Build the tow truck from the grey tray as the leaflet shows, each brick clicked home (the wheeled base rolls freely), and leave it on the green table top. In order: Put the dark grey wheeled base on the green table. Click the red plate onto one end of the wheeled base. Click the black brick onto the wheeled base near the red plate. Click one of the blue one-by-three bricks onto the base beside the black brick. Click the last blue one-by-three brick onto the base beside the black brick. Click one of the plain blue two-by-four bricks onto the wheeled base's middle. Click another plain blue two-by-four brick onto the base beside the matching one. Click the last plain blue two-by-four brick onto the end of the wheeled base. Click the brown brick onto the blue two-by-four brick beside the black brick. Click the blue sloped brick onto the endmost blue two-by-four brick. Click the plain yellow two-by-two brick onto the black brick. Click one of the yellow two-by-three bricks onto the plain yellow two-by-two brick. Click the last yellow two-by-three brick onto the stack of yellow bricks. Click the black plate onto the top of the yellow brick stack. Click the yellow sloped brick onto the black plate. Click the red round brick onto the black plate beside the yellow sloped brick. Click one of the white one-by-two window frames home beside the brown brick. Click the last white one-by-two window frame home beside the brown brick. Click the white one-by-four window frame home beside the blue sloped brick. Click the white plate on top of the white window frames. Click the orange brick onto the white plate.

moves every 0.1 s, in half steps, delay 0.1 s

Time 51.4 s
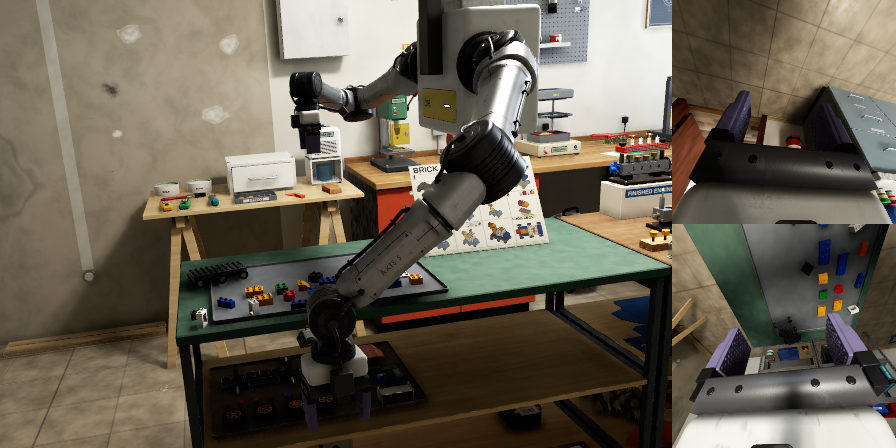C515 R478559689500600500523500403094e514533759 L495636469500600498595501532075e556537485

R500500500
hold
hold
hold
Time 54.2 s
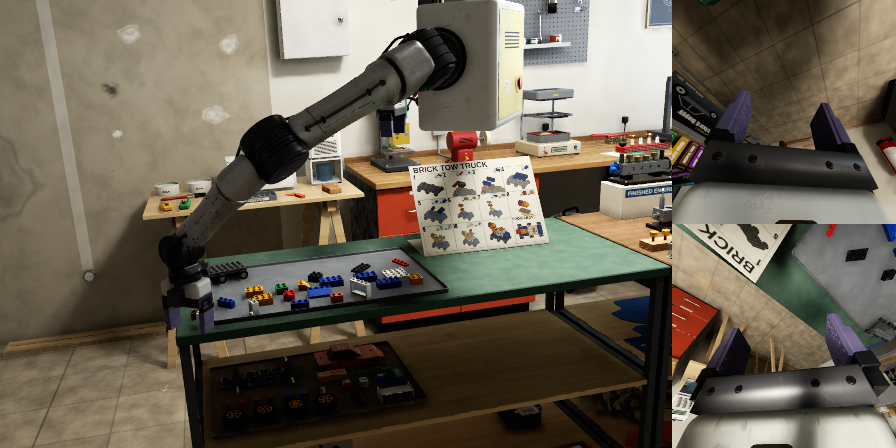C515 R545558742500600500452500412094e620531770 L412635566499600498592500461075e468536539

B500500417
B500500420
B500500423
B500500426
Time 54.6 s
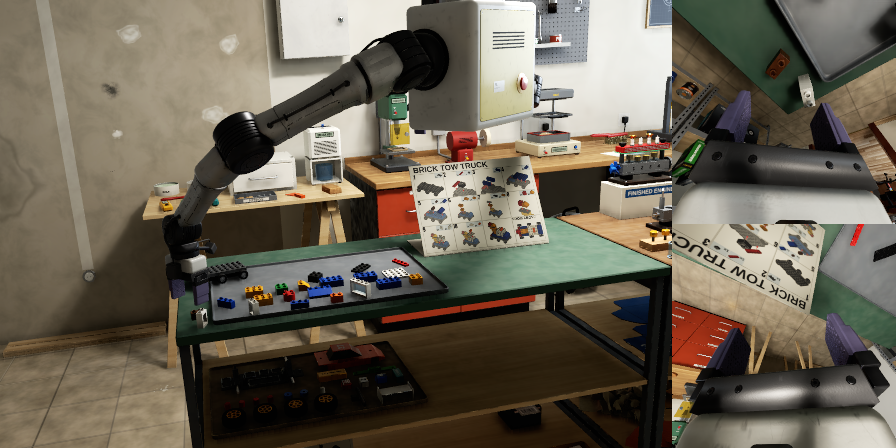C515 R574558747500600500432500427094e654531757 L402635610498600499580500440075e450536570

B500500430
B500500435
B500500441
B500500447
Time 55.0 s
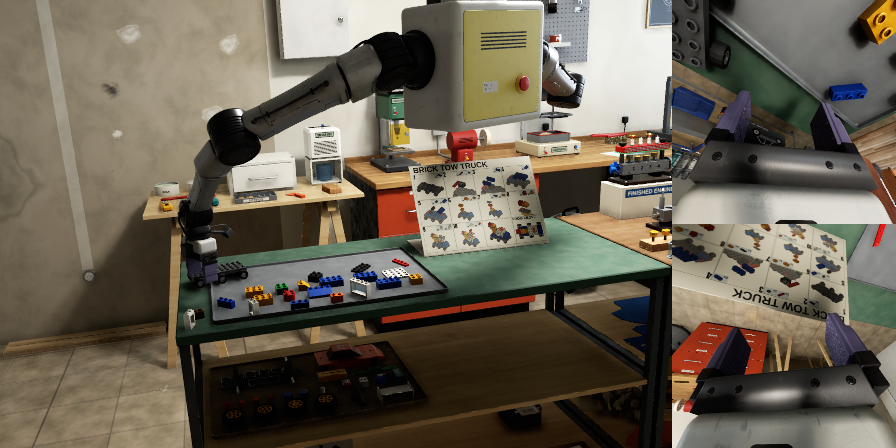C515 R600558746500600500418500442094e679531739 L403635647498600499565500424075e441536598

B500500454
B500500460
B500500467
B500500475
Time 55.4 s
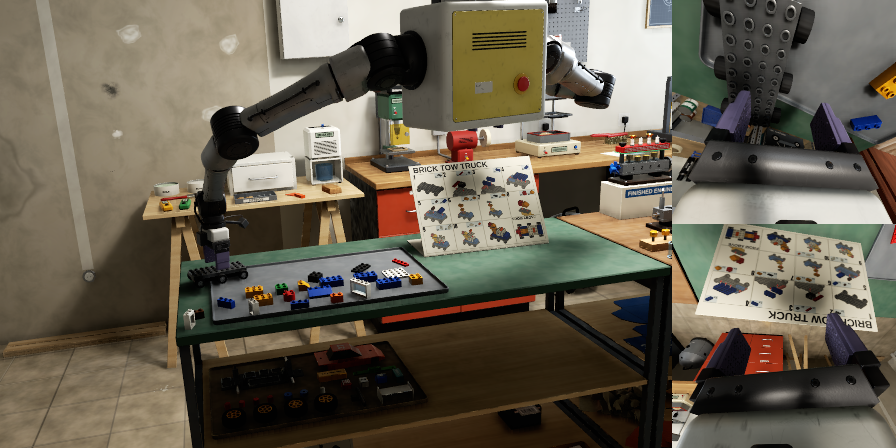C515 R616558742500600500411500454094e694531724 L407635673498600499554500416075e438536619

B500500483
B500500490
hold
hold
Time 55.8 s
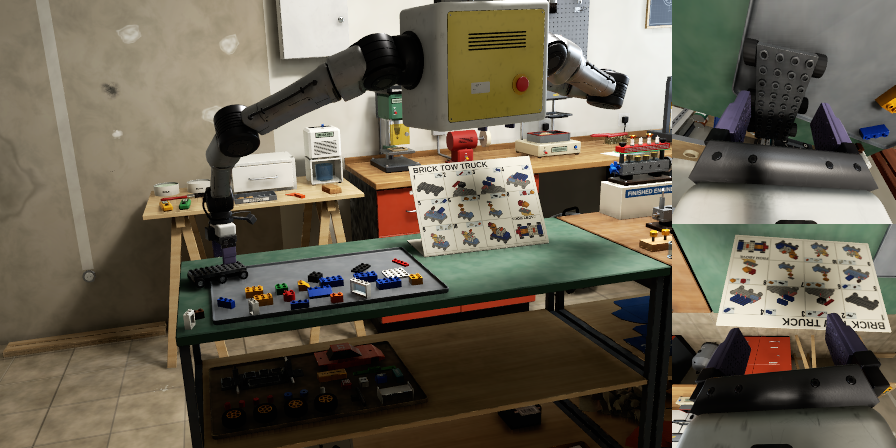C515 R623558740500600500409500460094e699531717 L410635682498600499549500413075e438536627

hold
hold
hold
hold
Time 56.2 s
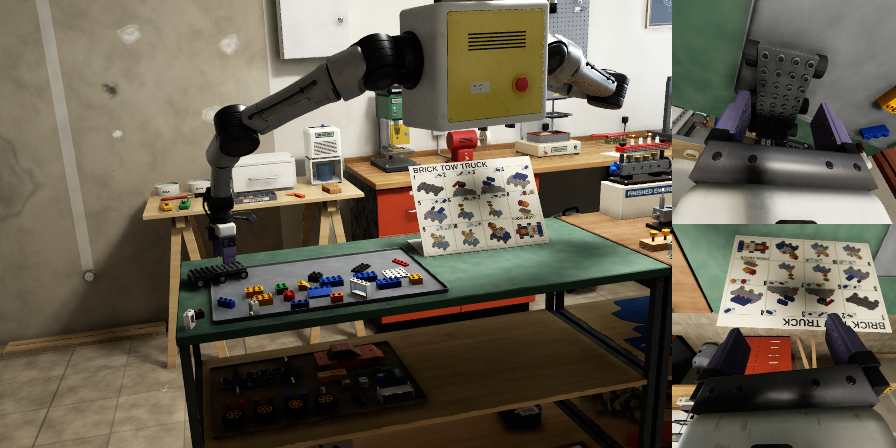C515 R623558740500600500409500460094e699531717 L410635682498600499549501413075e438536627

hold
hold
hold
hold
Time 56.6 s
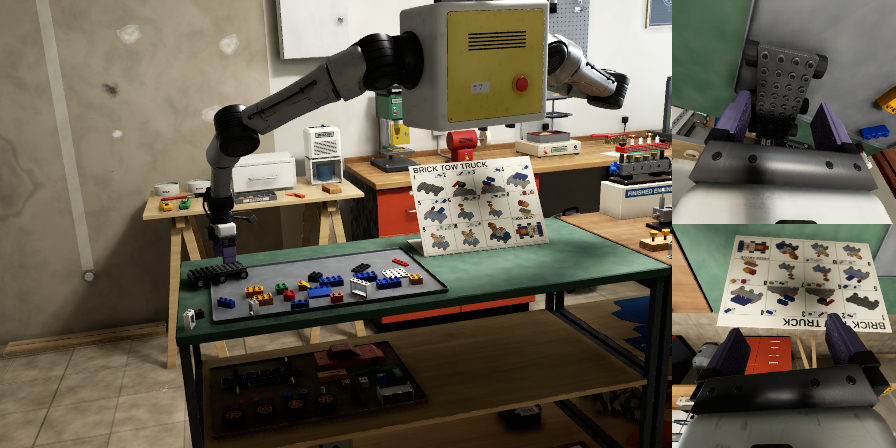C515 R623558740500600500409500460094e699531717 L410635682498600499549501413075e438536627

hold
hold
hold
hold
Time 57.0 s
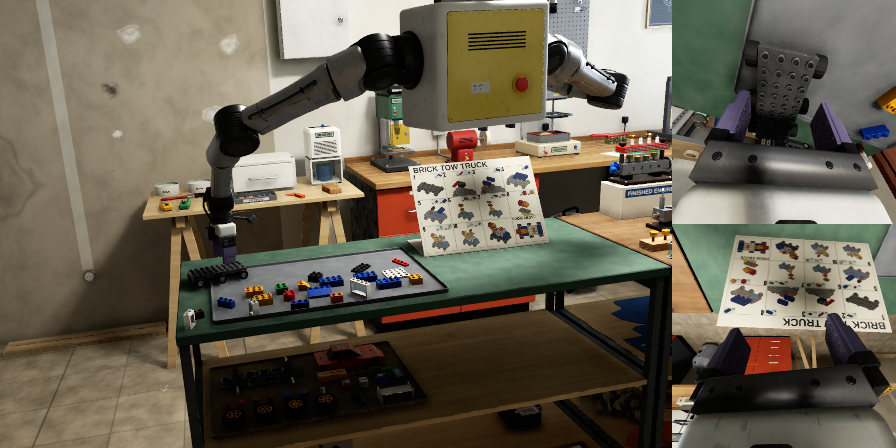C515 R623558740500600500409500460094e699531717 L410635682498600499549501413075e438536627

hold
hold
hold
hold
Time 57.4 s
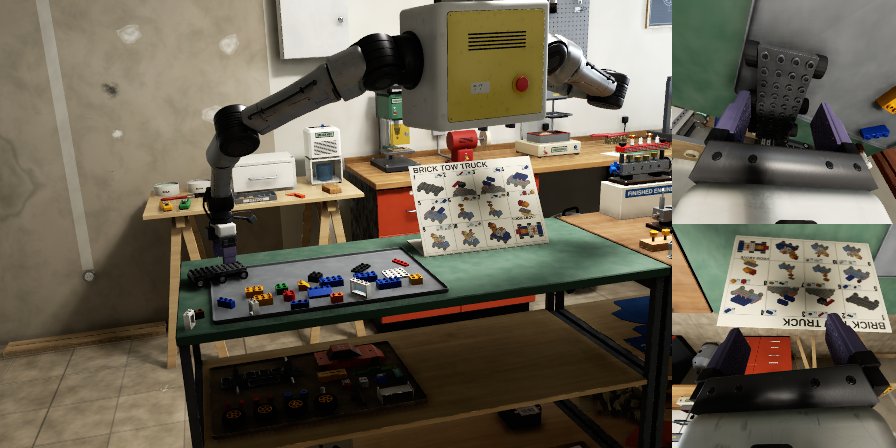C515 R623558740500600500409500460094e699531717 L410635682498600499549501413075e438536627

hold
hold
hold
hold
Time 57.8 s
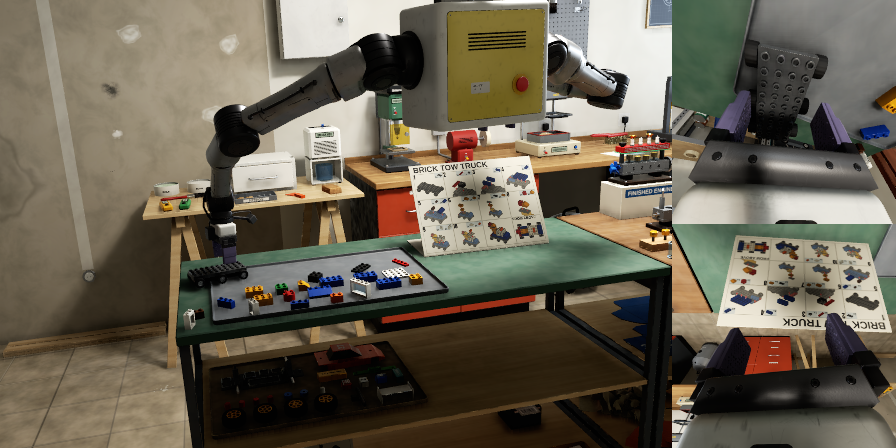C515 R623558740500600500409500460094e699531717 L410635682498600499549501413075e438536627

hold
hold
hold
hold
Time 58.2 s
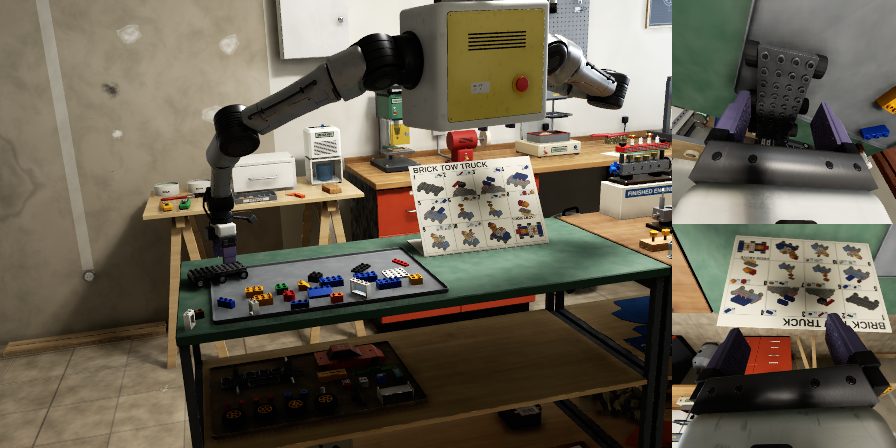C515 R623558740500600500409500460094e699531717 L410635682498600499549501413075e438536627

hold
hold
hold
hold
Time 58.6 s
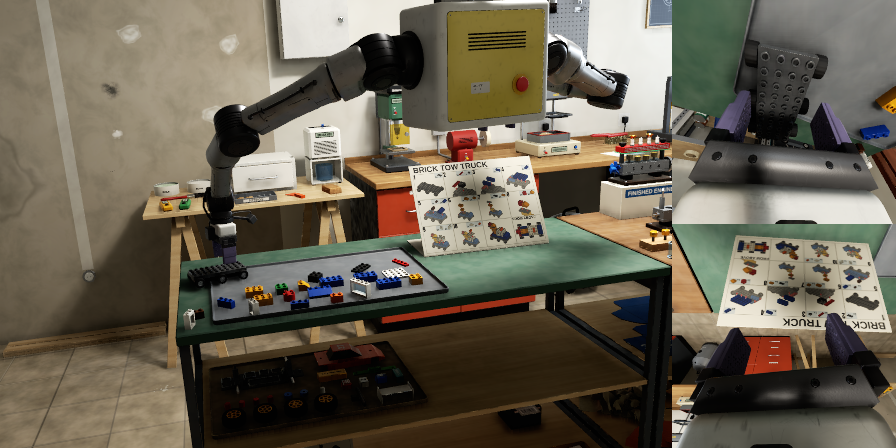C515 R623558740500600500409500460094e699531717 L410635682498600499549501413075e438536627

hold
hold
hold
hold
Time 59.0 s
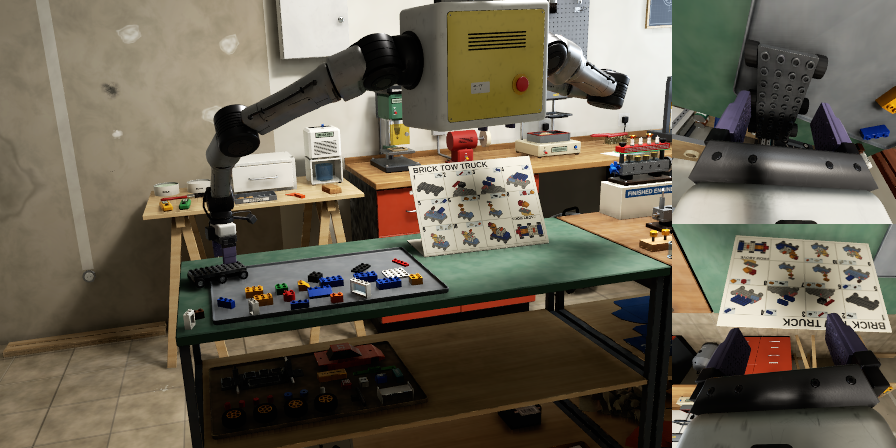C515 R623558740500600500409500460094e699531717 L410635682498600499549501413075e438536627

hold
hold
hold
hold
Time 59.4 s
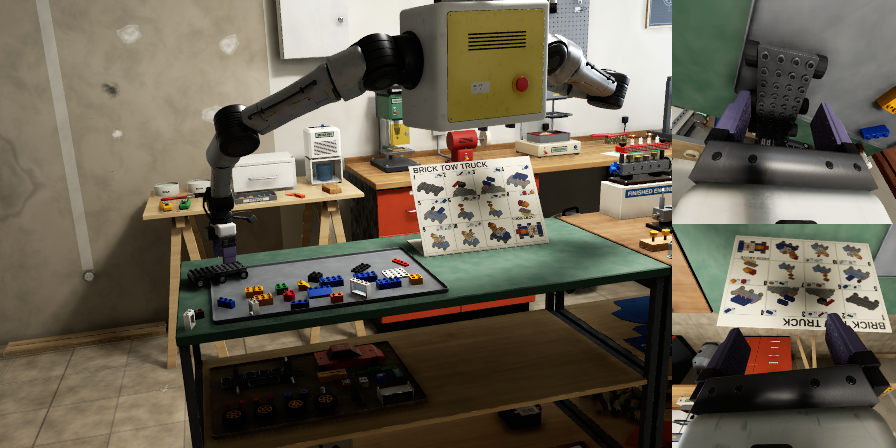C515 R623558740500600500409500460094e699531717 L410635682498600499549501413075e438536627

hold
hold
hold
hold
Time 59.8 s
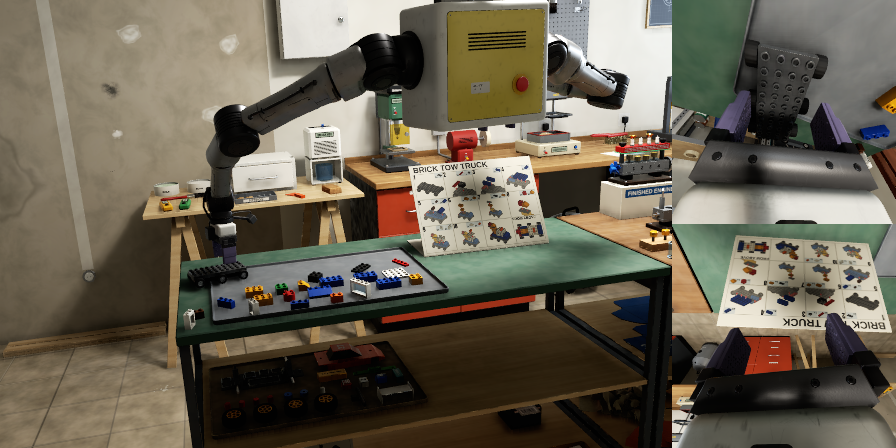C515 R623558740500600500409500460094e699531717 L410635682498600499549501413075e438536627

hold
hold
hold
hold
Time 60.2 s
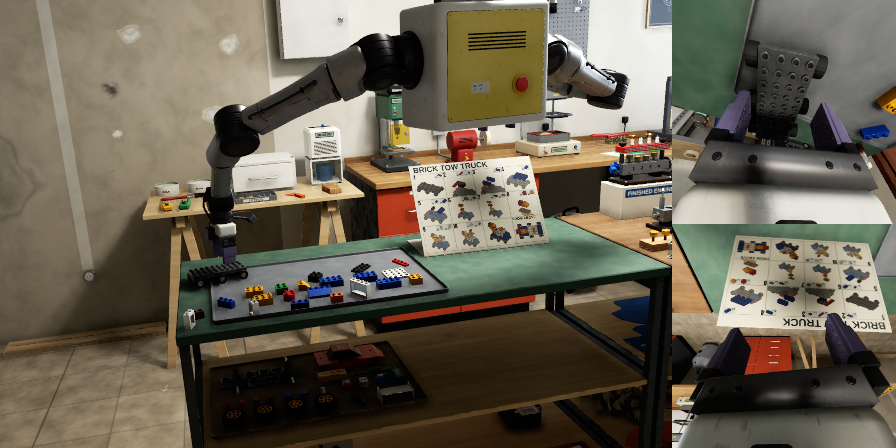C515 R623558740500600500409500460094e699531717 L410635682498600499549501413075e438536627

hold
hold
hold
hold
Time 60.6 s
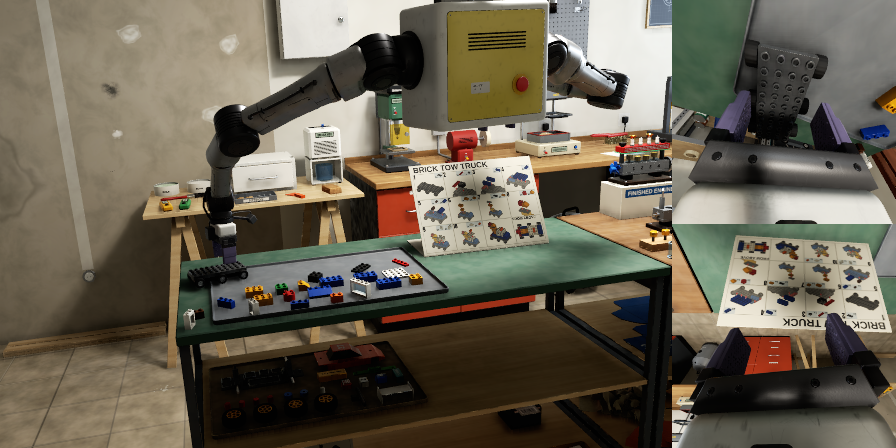C515 R623558740500600500409500460094e699531717 L410635682498600499549501413075e438536627

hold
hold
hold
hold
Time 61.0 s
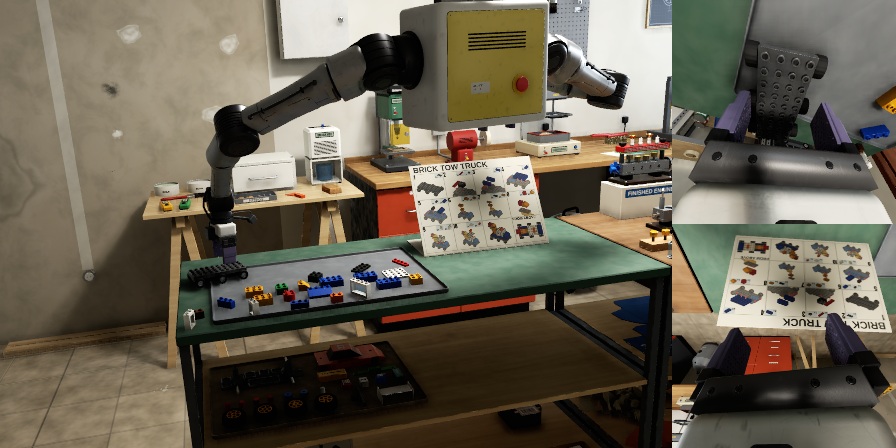C515 R623558740500600500409500460094e699531717 L410635682498600499549501413075e438536627

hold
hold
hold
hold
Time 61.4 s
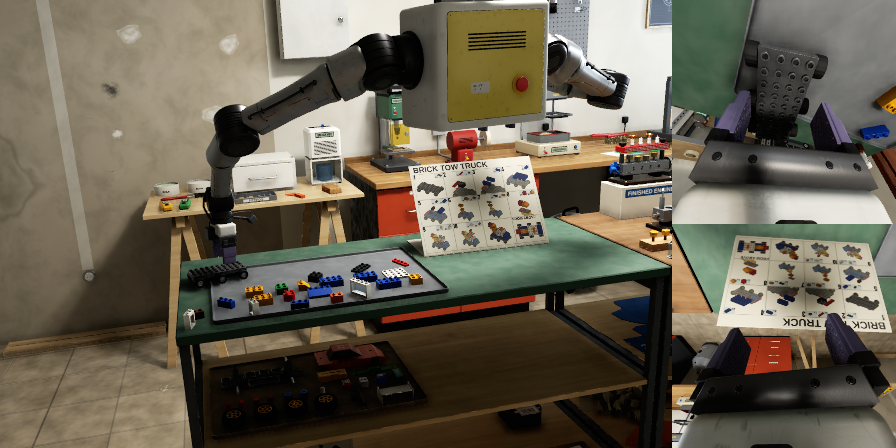C515 R623558740500600500409500460094e699531717 L410635682498600499549501413075e438536627

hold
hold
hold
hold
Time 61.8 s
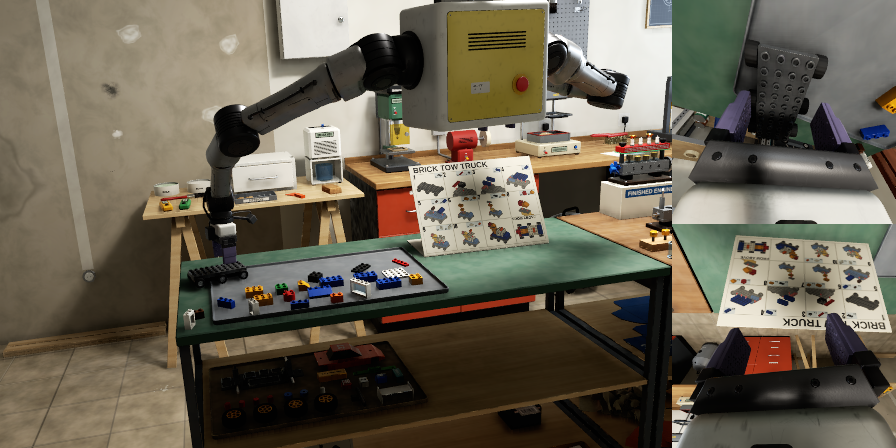C515 R623558740500600500409500460094e699531717 L410635682498600499549501413075e438536627

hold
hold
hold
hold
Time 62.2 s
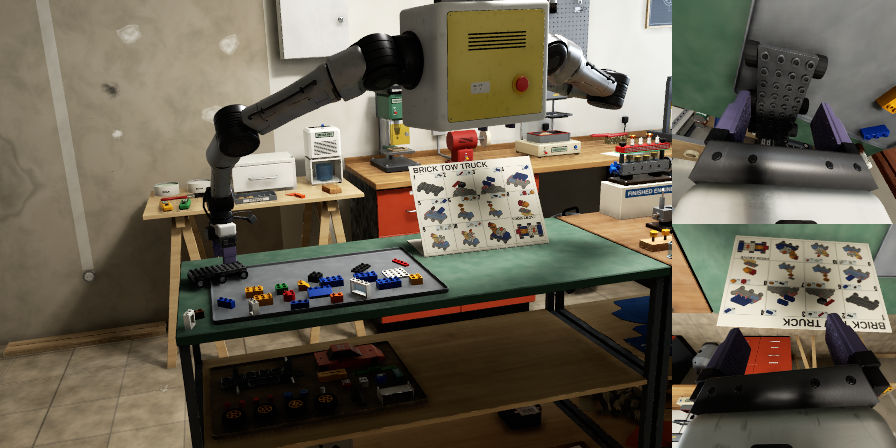C515 R623558740500600500409500460094e699531717 L410635682498600499549501413075e438536627

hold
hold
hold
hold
